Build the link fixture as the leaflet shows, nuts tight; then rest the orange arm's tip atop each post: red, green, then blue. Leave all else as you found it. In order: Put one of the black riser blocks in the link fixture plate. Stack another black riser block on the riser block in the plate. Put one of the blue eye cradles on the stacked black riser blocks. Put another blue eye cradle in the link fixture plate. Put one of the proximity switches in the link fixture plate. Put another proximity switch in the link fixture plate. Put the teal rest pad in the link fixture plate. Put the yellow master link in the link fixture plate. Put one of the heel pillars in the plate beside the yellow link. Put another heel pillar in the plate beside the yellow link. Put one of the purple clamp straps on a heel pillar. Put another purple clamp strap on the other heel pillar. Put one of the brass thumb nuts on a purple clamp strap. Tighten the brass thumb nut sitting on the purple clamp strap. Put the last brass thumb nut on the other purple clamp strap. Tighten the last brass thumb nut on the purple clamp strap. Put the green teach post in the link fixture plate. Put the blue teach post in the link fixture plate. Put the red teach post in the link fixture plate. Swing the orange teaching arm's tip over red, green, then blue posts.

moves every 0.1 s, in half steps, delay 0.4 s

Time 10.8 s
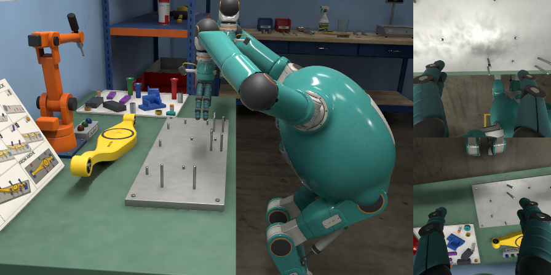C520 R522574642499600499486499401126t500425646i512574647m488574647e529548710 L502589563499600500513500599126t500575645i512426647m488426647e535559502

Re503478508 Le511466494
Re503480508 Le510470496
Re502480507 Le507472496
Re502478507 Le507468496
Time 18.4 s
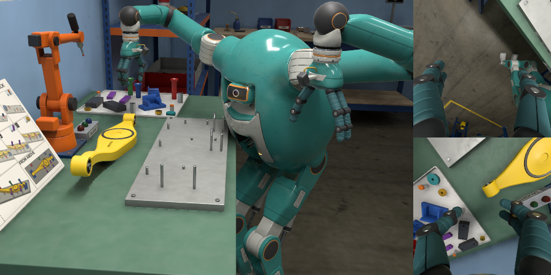C520 R430586648500600500442500418067t500455646i512539647m488539647e464532714 L566572477500600500442499581126t500575645i512426647m488426647e633538501

R407518594501552501500
R400518587501552501500
R396518583501552501500
R400520573501548501500
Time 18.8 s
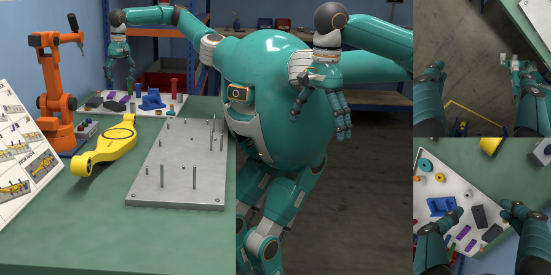C520 R414590672500600500415500447066t500457646i512541647m488541647e471531719 L566572477500600500442499581126t500575645i512426647m488426647e633538501

R409520565501544501500
R433518547503532503500
R461512523503518503500
R482506507501508501500
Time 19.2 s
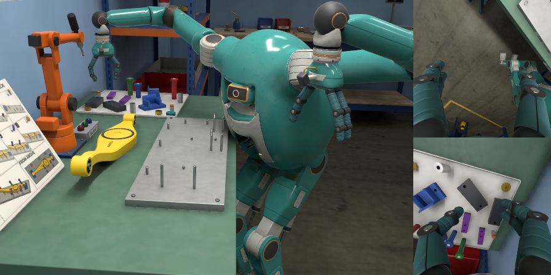C520 R392594693501600499401501485066t500457646i512541647m488541647e463533714 L566572477500600500442499581126t500575645i512426647m488426647e633538501

R494502500
hold
hold
hold
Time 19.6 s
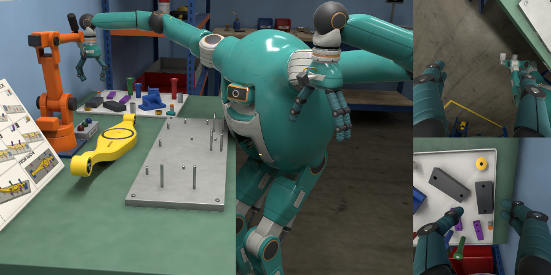C520 R378597704501600500401501510066t500457646i512541647m488541647e452538706 L566572477500600500442499581126t500575645i512426647m488426647e633538501

R497516509500496500500
R496534516500494500500
R495542517500494500500
R496536518500494500500
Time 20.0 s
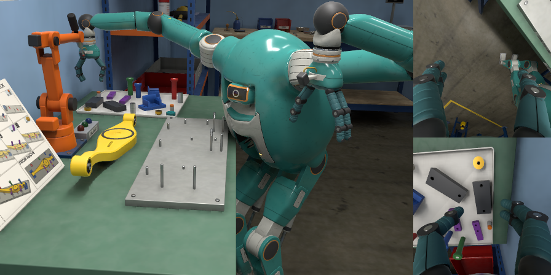C520 R377598704500600500401500511066t500457646i512541647m488541647e452538706 L566572477500600500442499581126t500575645i512426647m488426647e633538501

R497522511
hold
hold
hold
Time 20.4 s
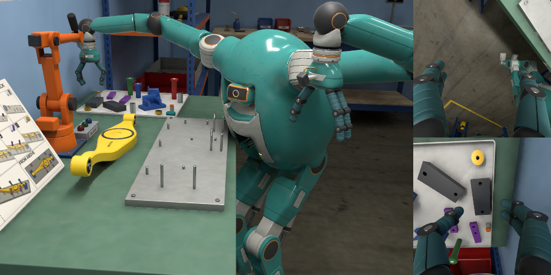C520 R376604707500600500400500507066t500457646i512541647m488541647e451540705 L566572477500600500442499581126t500575645i512426647m488426647e633538501

hold
R501518501
R503538500
R503558500
R501568501
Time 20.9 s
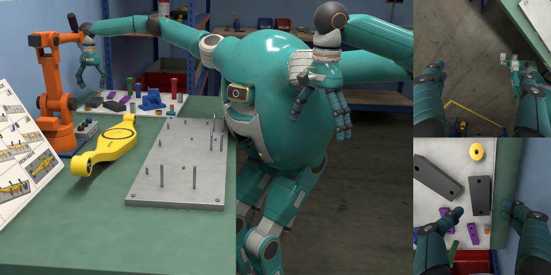C520 R376606708500600500400500506066t500457646i512541647m488541647e450540705 L566572477500600500442499581126t500575645i512426647m488426647e633538501

R501556501
R501534501e494504494
R500516500
R499506499
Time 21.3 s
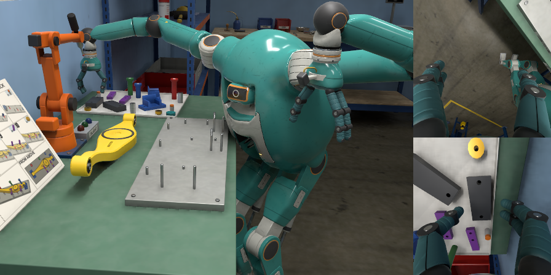C520 R376614708501600500400501506066t500457646i512541647m488541647e449542705 L566572477500600500442499581126t500575645i512426647m488426647e633538501

hold
R500500500
hold
hold
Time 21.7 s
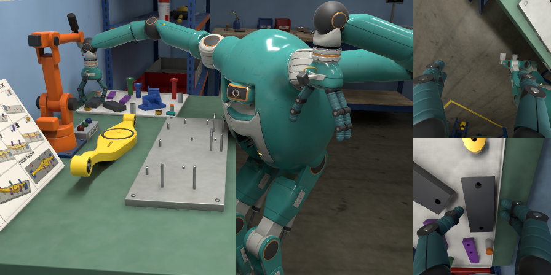C520 R376623708500600500400500506066t500457646i512541647m488541647e448544704 L566572477500600500442499581126t500575645i512426647m488426647e633538501

R503502500t500508500i500492500m500492500
R508502500t500512500i500488500m500488500
Rt500512500i500488500m500488500
Rt500503500i500497500m500498500
Rt500508498i500491498m500492498
Rt500517494i500484496m500485496
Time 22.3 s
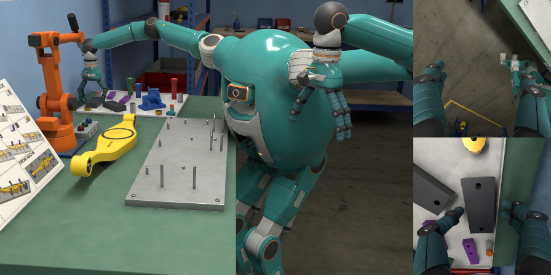C520 R376623708500600500400500506064t500459646i512540647m488540647e448544704 L566572477500600500442499581126t500575645i512426647m488426647e633538501

Rt500524491i500478494m500478494
hold
Rt500523492i500475494m500475494
hold
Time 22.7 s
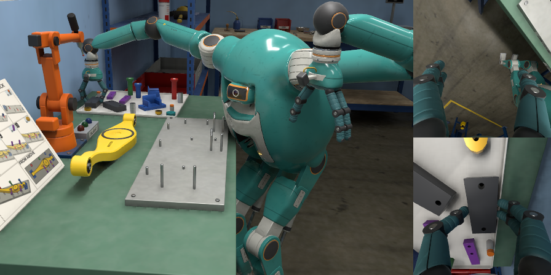C520 R377623708500600500400500506049t500468646i512535647m488534647e449543704 L566572477500600500442500581126t500575645i512426647m488426647e633538501

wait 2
R504480501
R507454498
R511424491500496500500
R522410477500492500500
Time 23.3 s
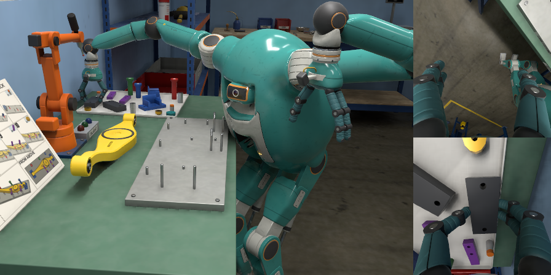C520 R377623708500600500400500506044t500472644i512534647m488533647e449543704 L566572477500600500442500581126t500575645i512426647m488426647e633538501

R547434454500486500500
R571468432499478499500
R589488416499472499500
R596496409499472499500e556482534
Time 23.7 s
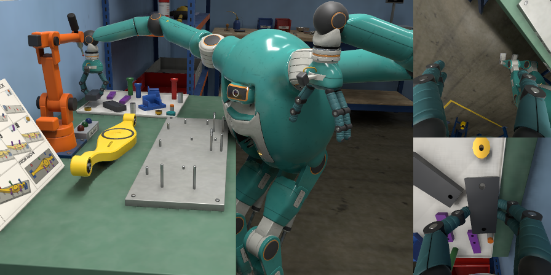C520 R379612707500600500400500504044t500471644i512532647m488532647e451540706 L566572477500600500442500581126t500575645i512426647m488426647e633538501

R599498403499470499500
R594498402499470499500
R586498399499470499500
R577500391499470499500
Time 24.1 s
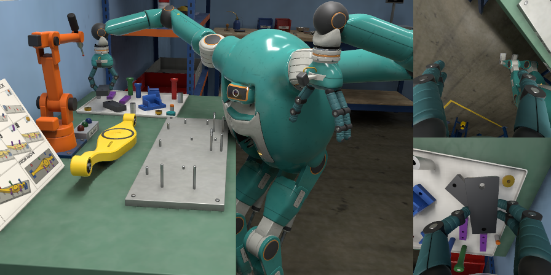C520 R395605691500600501401500487044t500471645i512532647m488532647e463532714 L566572477500600500442500581126t500575645i512426647m488426647e633538501

R567500381497470497500
R561500379499470496500
R558502376500470497500
R557502377499472499500
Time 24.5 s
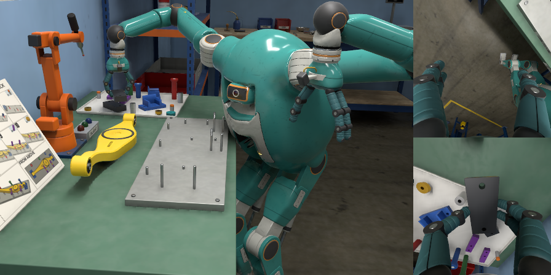C520 R415605669499600501407499464044t500471645i512532647m488532647e470530718 L566572477500600500442500581126t500575645i512426647m488426647e633538501

R557500380499472499500
R558502379499470499500e421524415
R560504377500470500500e422518397
R557502377499470501500e428522384
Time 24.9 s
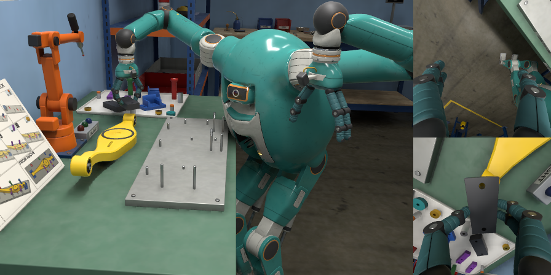C520 R429606642500600501417500444044t500471645i512532647m488532647e459533711 L566572477500600500442500581126t500575645i512426647m488426647e633538501

R558504379499470499500e438528374
R558506379499470499500e452520362
R558506379499470499500
R560504377497470500500
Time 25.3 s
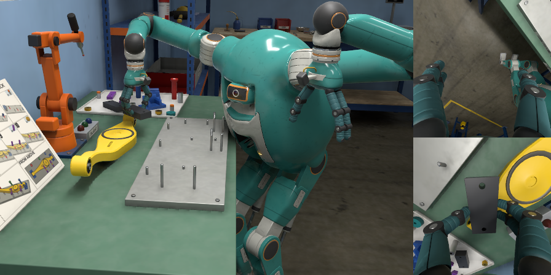C520 R442606615500600501432501427044t500471645i512532647m488532647e442538693 L566572477500600500442500581126t500575645i512426647m488426647e633538501

R558506379497470500500
R557508380500470500500
R558510381500470500500e523512367
R556512387497472500500e534508378
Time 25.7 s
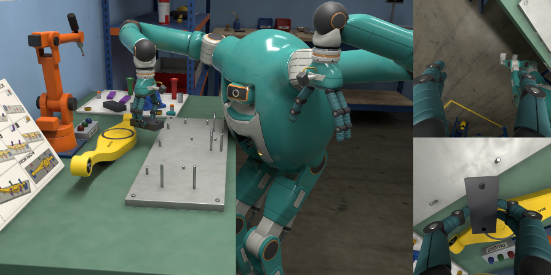C520 R454608588500600500450501413044t500471645i512532647m488532647e430544663 L566572477500600500442500581126t500575645i512426647m488426647e633538501

R542508413497480500500
R527506446499486499500
R512502476
R503500491
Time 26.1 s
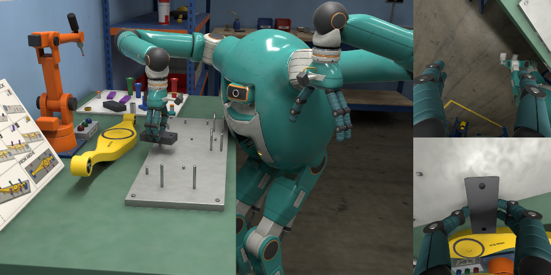C520 R467610561500600501471501404044t500471645i512532647m488532647e432548631 L566572477500600500442500581126t500575645i512426647m488426647e633538501

R500498500499500501500
hold
hold
B500503497
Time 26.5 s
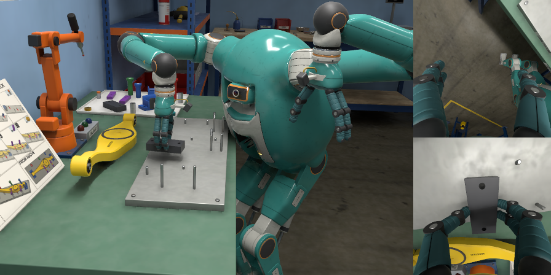C520 R472612551501600501480501402044t500471645i512532647m488532647e437550617 L566572477500600500442500581126t500575645i512426647m488426647e633538501

B502510493
B504517487
B506523483
B507528479
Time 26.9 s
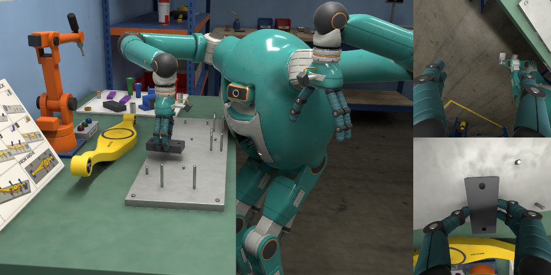C520 R472612551500600500480500402044t500471645i512532647m488532647e437550617 L566572477500600500442500581126t500575645i512426647m488426647e633538501

B508531477
B509532476
B509532476
B508530478
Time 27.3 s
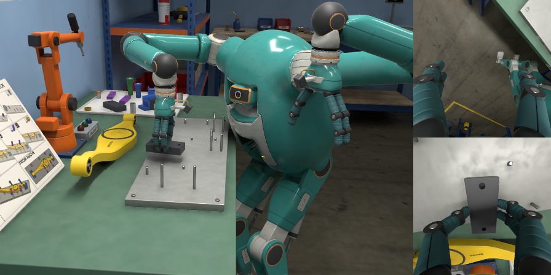C520 R473612547500600500476500403044t500471645i512532647m488532647e440550615 L563572469500600500445500584126t500575645i512426647m488426647e631538492

B506525481
B505520485
B503513489
B502506495
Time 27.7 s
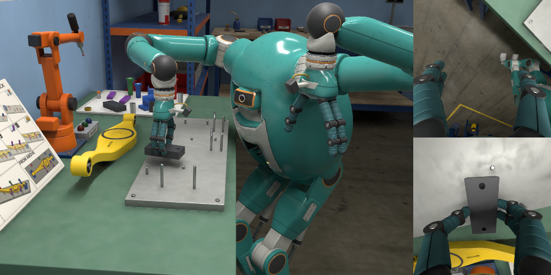C520 R473612540500600500469500405044t500471645i512532647m488532647e445550610 L557572455500600500452499588126t500575645i512426647m488426647e627538473

hold
hold
R500498500
hold
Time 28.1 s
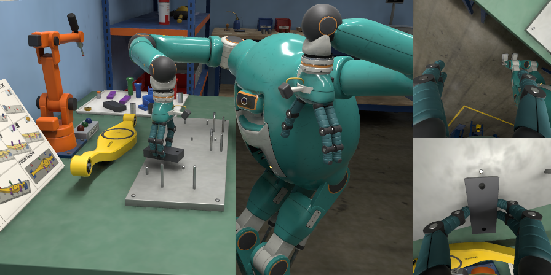C520 R473612536500600500465500406044t500471645i512532647m488532647e448550607 L554572448500600501455499590126t500575645i512426647m488426647e623538461

hold
hold
hold
R503492489500498500500
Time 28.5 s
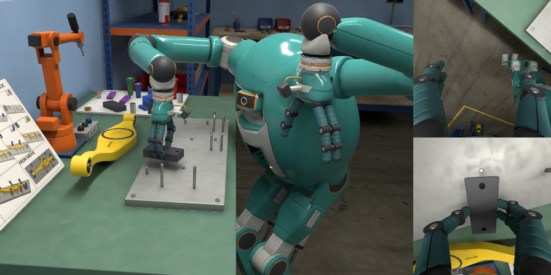C520 R472612536500600500465500406044t500471645i512532647m488532647e448550607 L553572449500600500455500590126t500575645i512426647m488426647e623538461

R509482473500494500500
R516468449500488500500
R523458427500482500500
R528452408499478501500
R531454399499478501500
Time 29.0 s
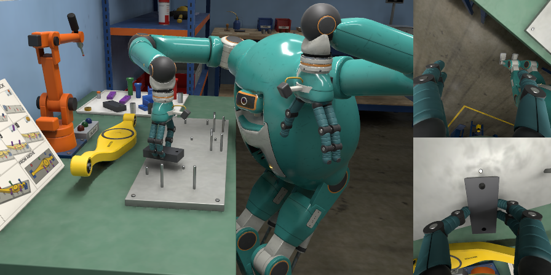C520 R473611535500600500465500406044t500471645i512532647m488532647e448550606 L553572448500600500455500590126t500575645i512426647m488426647e623538461

R531468405500478500500e561484414
R527484417500480500500e559490427
R517496442497486500500e543498450
R509500467497492500500
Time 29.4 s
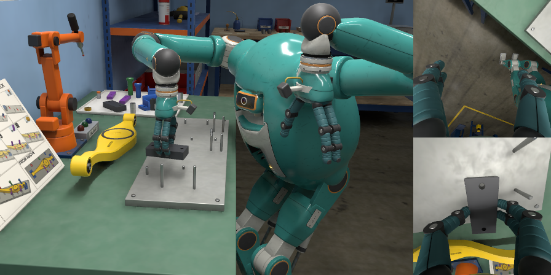C520 R477603520500600500477500403044t500471645i512532647m488532647e455546591 L553572448500600500455500590126t500575645i512426647m488426647e623538461

R503502486
hold
hold
hold
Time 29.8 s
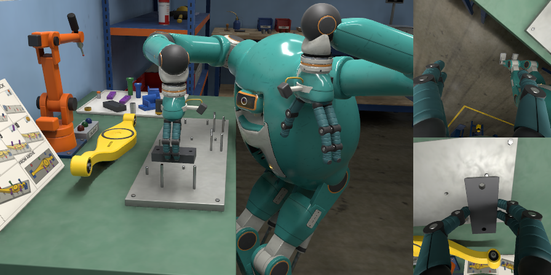C520 R483599502500600501492501400044t500471645i512532647m488532647e467544575 L553572448500600500455500589126t500575645i512426647m488426647e623538461

hold
R501500501
R504502501499500501500
R506502500
R506504500
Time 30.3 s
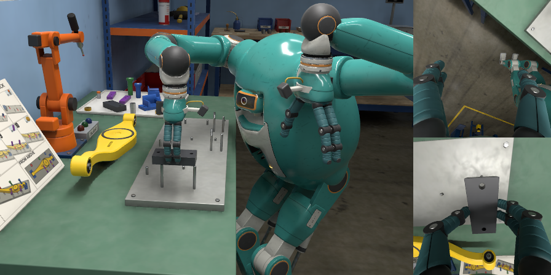C520 R483600500500600500493500400044t500471645i512532647m488532647e468545573 L553572448500600500455499590126t500575645i512426647m488426647e623538461

R507504501497498500500
R507504501
R506504500
R503506500
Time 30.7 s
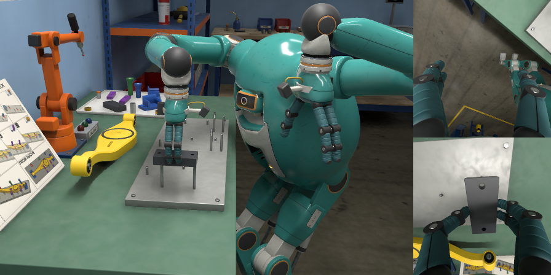C520 R484600500499600499493499400044t500471645i512532647m488532647e468545574 L553572448500600500455499590126t500575645i512426647m488426647e623538461

R500508500
R500508500
R500508500
R500508500
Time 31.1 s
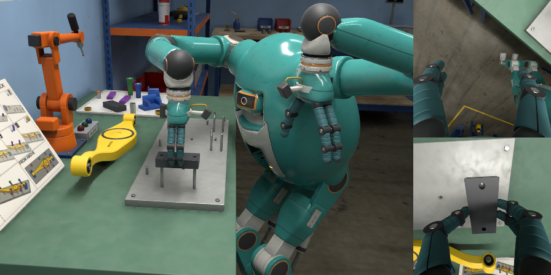C520 R485602500499600498494498400044t500471645i512532647m488532647e468546574 L553572448500600500455499590126t500575645i512426647m488426647e623538461

hold
R501500501
hold
hold
